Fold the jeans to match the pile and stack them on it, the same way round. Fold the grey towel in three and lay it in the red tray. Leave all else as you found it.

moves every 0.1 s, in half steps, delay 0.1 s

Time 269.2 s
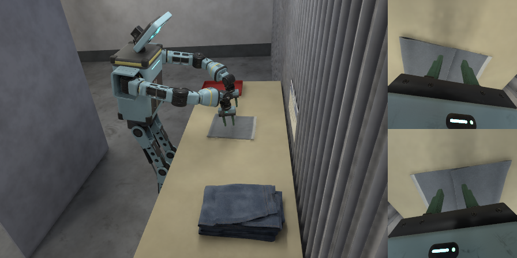C533 R531760651510599498402510519044e459684621 L544760715510600498598490481044e488684771

L494496501
L498500500500500502500
R500500502
hold
hold
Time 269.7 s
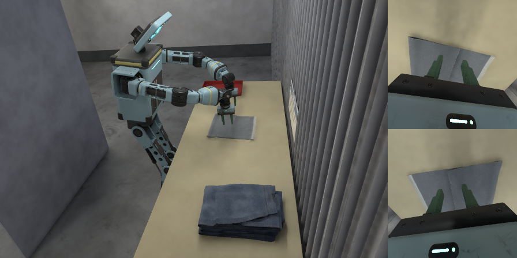C533 R530758651507600498402507519044e459683620 L542758715507600499598493481044e489683772

hold
B505500500
B518500500
B533500500
B546500500
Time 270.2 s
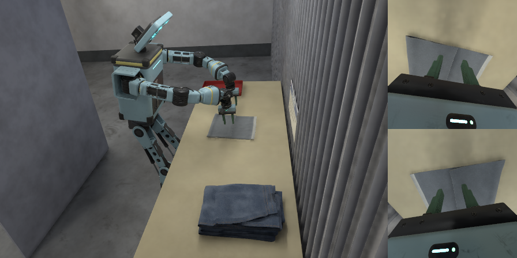C533 R533757650508600498402508519044e462683620 L546757715507600499598492481044e492683771

L510508500 B554500500
B555500500
B551500500
B542500500
B530500500
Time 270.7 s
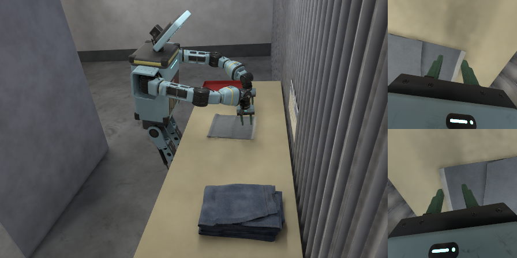C533 R563758644507600498402507519044e489683614 L575759709507600499598493481044e519683766

B514500500
hold
hold
hold
hold
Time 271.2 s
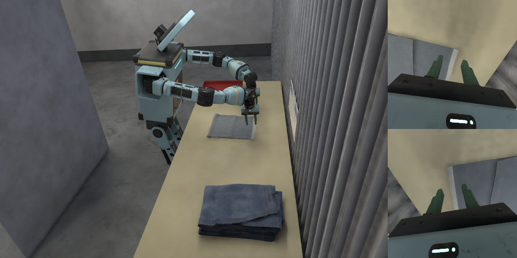C533 R567758644508600498402508519044e497683613 L580758708507600499598493481044e527683764

hold
hold
hold
R498498500
hold
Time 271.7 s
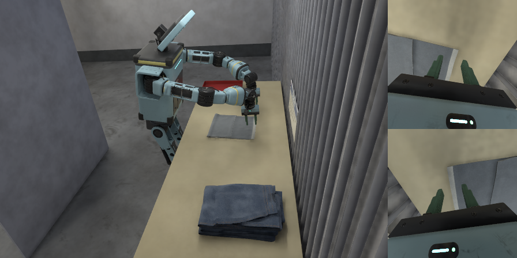C533 R568758644507600498402508519044e497683613 L580758708507600499598493481044e527683764

hold
R500506498 L502506498
R499514494500502502500 L501512494500502502500
R496524491501504504500 L500524488500504502500
R498532488501504504500 L503532485500504502500
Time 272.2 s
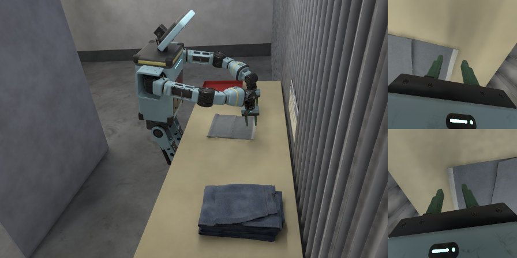C533 R567761642506600499402506521044e497685613 L581761707506600499598494479044e526685761

R497538486501504504500 L505536485501504504500
R495538487501504504500 L503538483501504504500
R498530488500504502500 L501532485501504504500
R498524492500504502500 L502524489500504502500
R499512496 L503514493
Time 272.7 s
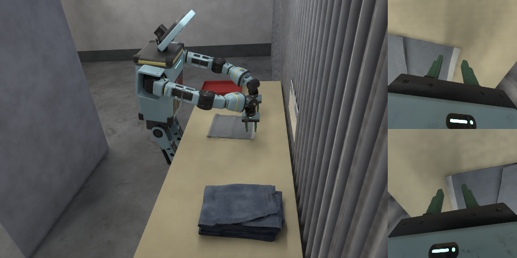C533 R566769639503600499403503524044e496690615 L581769703502600499597498476044e524691752

R498506500
hold
hold
hold
R498516502502500502500e497532495 L496516501500500502500e501528506
R495538503503500504500e493580485 L492540500501500504500e504572520
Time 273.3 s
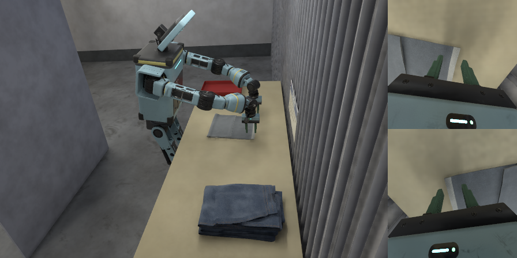C533 R566771639502600500403502524044e496693616 L581771702502600499597498475044e523694749

R494550501e493610475 L492554502e511602533
R505526497500500498500e493600475 L504530501e511594535
R515494495498500492500e491570487 L513496502499500494500e502566520
R511482496e492536502 L510482500e495532503
R504486497e495510507 Le495508495
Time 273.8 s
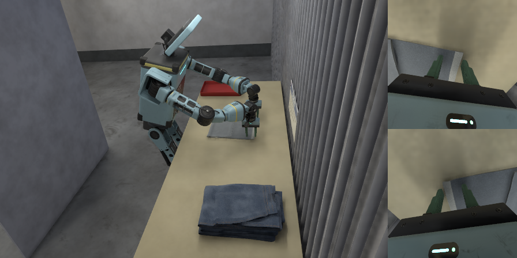C533 R566777639503600500403503524044e493715612 L582777703502600499597498475044e524714755

R498500500498500500500 L500502498
L498506500502500500500
hold
R502506502500502502500 L502506500500498502500
R506514501501502506500 L506516499501498506500
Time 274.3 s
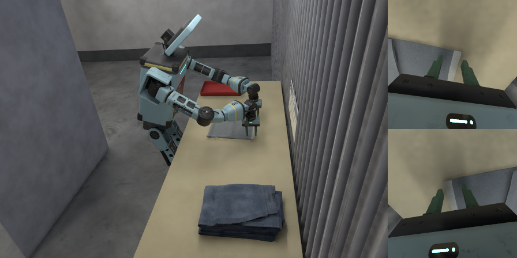C533 R566778639502600499403502524044e493716613 L582778702503600500597497475044e523714755

R506516499503500505500 L505516497501500506500
R504510499503500504500 L502508498503500504500
hold
R498500500
hold
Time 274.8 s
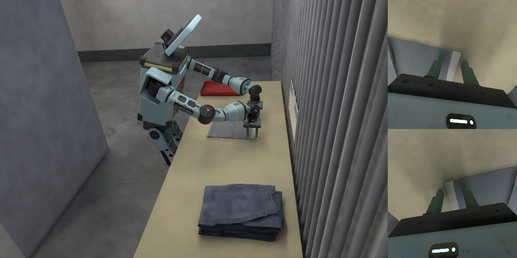C533 R567780639499600501403499525044e495715616 L582780702499600501597501476044e523713749

hold
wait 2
R500502500 L500502500
R500504500 L500506500
R500506500 L500506500
R500508500 L500506500
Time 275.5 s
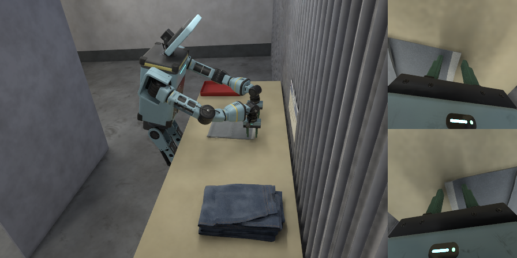C533 R567780639499600501403499525044e495715616 L582780702499600501597501476044e523713749

R500506500 L500506500
R500506500 L500506500
R500506500 L500506500
R500506500 L500508500
R500506502
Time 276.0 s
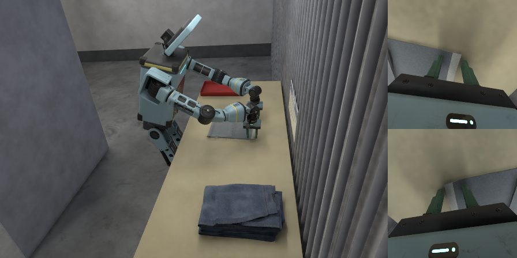C533 R567782639499600501403499525044e495716617 L583782702499600501597501476044e523713748

R500508502
R500508500
hold
L500508500
hold
L500506500
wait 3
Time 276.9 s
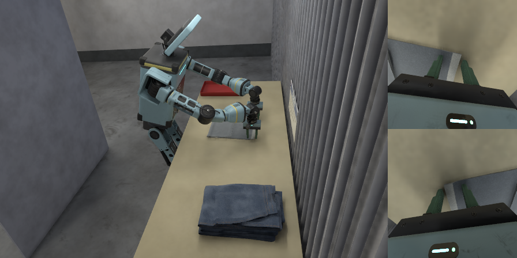C533 R567783639499600501403498525044e495716617 L582782702499600501597501476044e523713748

R502506500498500500500 L500506500498500500500
R500506500498500500496 L498506500498500500496
R498504500 L496506501
R496504501500500500495 L496506501500500500494
R496506501 L496506501
R496506501500500500497 L496506501500500500495
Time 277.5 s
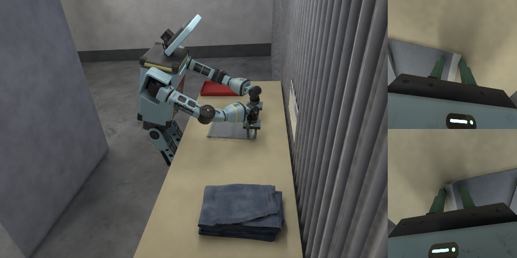C533 R566783639498600500403498525035e495716618 L582782702498600500597502475036e523713749

R494506501 L495506503
R494506501500500500495 L495506503500500500496
R494506499 L495506503
R496506499500500500497 L496506503500500500496
R494506499 L495506503
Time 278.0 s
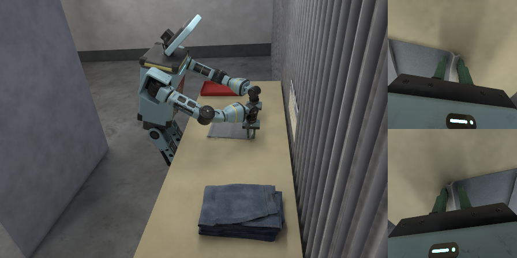C533 R565783639498600500403498525026e494716617 L581782702498600500597502475027e523714751

R494506501500500502495 L494508501500500502496
R494506501 L494508501
R494508499500500502496 L494506501500500502496
R494508499 L493506504
R492506500498502502495 L493508504500498502494
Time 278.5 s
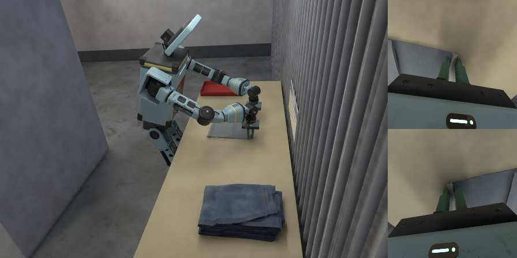C533 R564783640497600501403497524014e494717616 L579782703497600501597503475014e523715751

R488506500 L491506504
R490508500500500500497 L493506504500500500497
hold
R498506500500500502497 L496508503
hold
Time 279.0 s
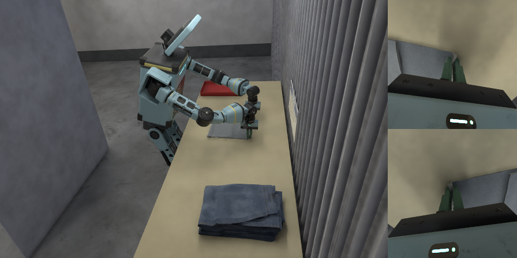C533 R562783640497600501403497525006e493718615 L578782703497600501597503475005e522716754

R498506500500500500500 L498508500500500502497
L498506500500500502504
L498506500500500500500
R498508498500500500504
hold
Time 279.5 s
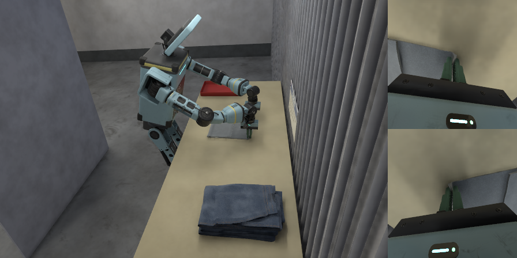C533 R562783640497600501403497525004e493718614 L578782703497600501597503475005e522716754

hold
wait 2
R498498498 L498500502
R496488499 L496490503
R494476499500500498500 L495478503500500498500
R490466502 L493468504
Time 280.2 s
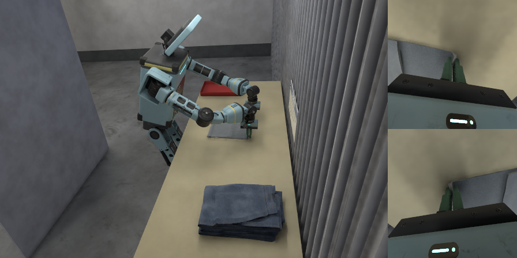C533 R562781640497600501403497525005e492718612 L577780703497600501597503475005e523716756

R484464503500500498500 L487466505500498498500
R482464504 L485466505500498498500
R480468504500500498500 L483468505499500496500
R480468504499500494500 L483470505499500494500
R478470504498500492500 L478472504499500494500
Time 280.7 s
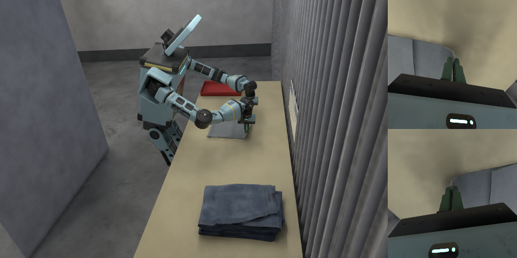C533 R558772641500600500403500525005e490717607 L574771705500600500597500476005e523717763

R476472505498500492500 L476470505498500492500
R473474507499500494500 L475474507496500493500
R473476507498500492500 L473476507496500493500
R471478506498500492500 L471478508498500492500
R469480506498500492500 L471480506498500492500
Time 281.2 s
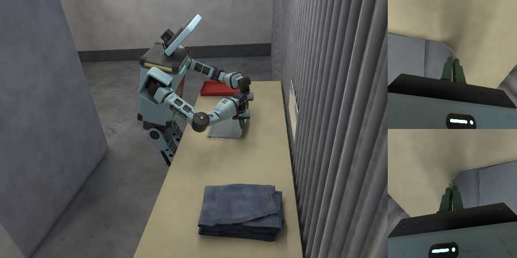C533 R551763643508600498403509524005e484718599 L567763706509600497597491476005e521719773

R467482509498500492500 L469482506498500492500
R467486509498500492500 L467484509498500492500
R467488509496500493500 L467488509498500492500
R465490509498500492500 L465490509498500492500
R463490509498500492500 L465490509498500492500
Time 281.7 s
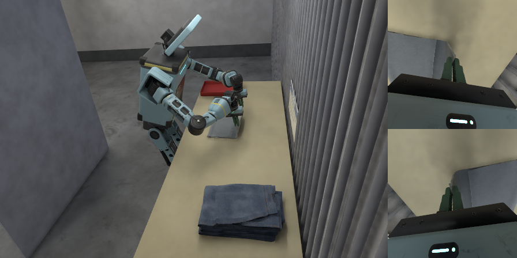C533 R542759645516599496404517524005e479720594 L558758709516599496596483476005e518721781

R463490509498500492500 L465492507498500490500
R463492509498500492500 L465494509498500490500
R465494507498500490500 L465494509496500493500
R465496509498500490500 L463496509496500493500
R463500509498502492500 L465498509498500490500
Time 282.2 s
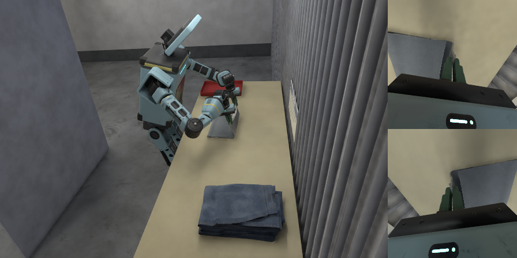C533 R532756648525597494406526524004e474722591 L548756711525597493594475477005e514724787

R463506509498500492500 L465506509498500492500
R465510509498500492500 L465510509498500492500
R467514509498500492500 L467514507498502490500
R469518506496500491500e482508491 L467518507498500490500
R469520508496500491500 L469522508498500492500
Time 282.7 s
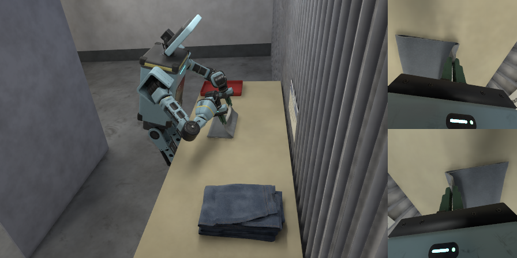C533 R523758650531595492408532523004e470725590 L539758713532594491591467477005e510727792

R469520508498500492500 L471522508498500492500
R471524508498500492500 L471524508498500492500
R473524505498500492500 L471524506498500492500
R473526507499500494500 L473526505498500492500
R473526507499500494500 L475528507499500494500
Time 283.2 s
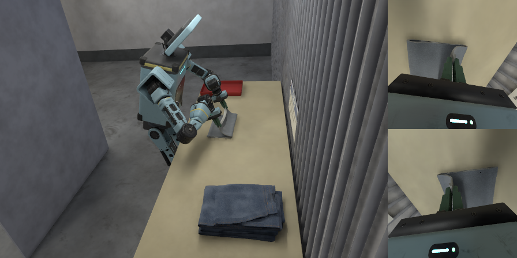C533 R515765652540591489412541522004e463729588 L530764715540591490589459478005e503731797

R475530507 L475530507499500496500
R477530507499500496500 L477530507499500496500
R478532504499500494500 L478532504499500494500
R480532504 L480532504
R486526503499500496500 L485526505499500496500
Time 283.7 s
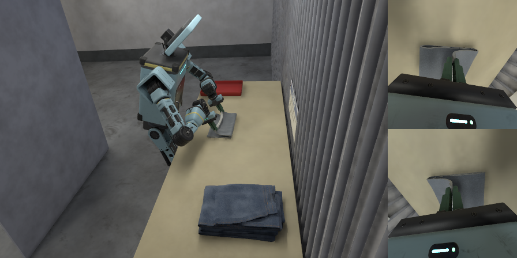C533 R508773654544589488413545522004e457733589 L524773717544589489587455478005e497734800

R491520504 L493520504
L496512501
hold
hold
hold
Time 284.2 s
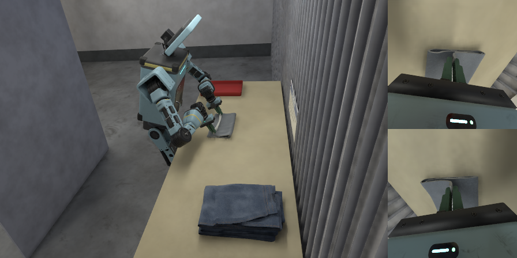C533 R506777654545589488414546522004e456734589 L522777718545589489586454479005e495735801

R500500500501500504523 L498498500501502504523
R498498500504500509500 L498496500502502508500e512490500
R498498500504500511500 L498496500502500510500
R498498498502500510500 L498496500502500512500
R498496500502500510500 L498496500502500512500
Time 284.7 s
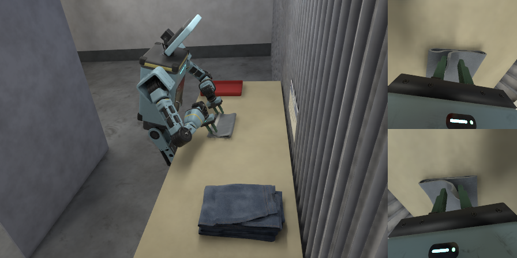C533 R506776654539592490411540523027e456733589 L522776718539591490588459477028e497734801

R496496501502500512500 L496496501502500512500
R490498502502500512500 L488498502503500514500
R482500504505500513500 L483498505503500514500
R476500505505500513500 L479500506505500513500
R476498505503500514500 L477500507505500513500
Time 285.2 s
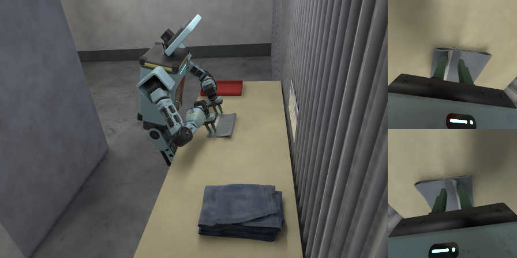C533 R503776655528596493407529524027e458733589 L519775718528596492593471476028e499733799

R477498507503500514500 L478498504502500512500
R479498506503500514500 L478498504502500512500
R476500505503500514500 L477500507505500513500
R478498504503500514500 L477496507505500513500
R482486504502500512500 L480486504502500512500
